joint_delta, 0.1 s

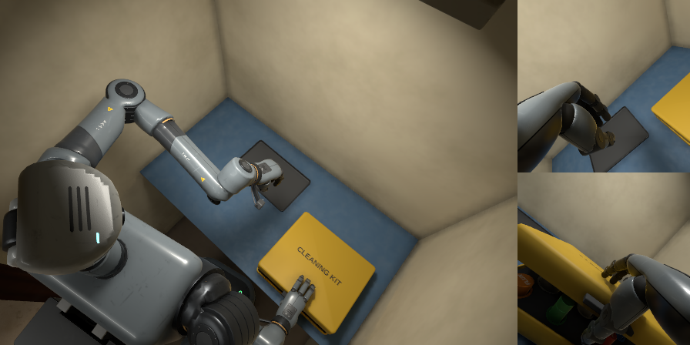R joints -56 4 -5 98 -4 23 10, 229 -340 106, 49 -7 -87, 86 -14 50, 90, tips 17 -6 124, 29 100 124, 6 100 124, -17 100 121. L joints 75 33 -93 120 31 -74 95, 445 -107 365, 0 0 -100, -93 36 0, 18, tips 17 -29 123, 25 -64 125, 6 -64 125, -13 -40 67. Torso joints 921. Camera 102 -263 1261, 37 21 -91, 50 -87 0

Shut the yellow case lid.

R508494503479503517491499t500500500i500499501m500499500r500500500 Lt500500500i500500500m500500500r500500500
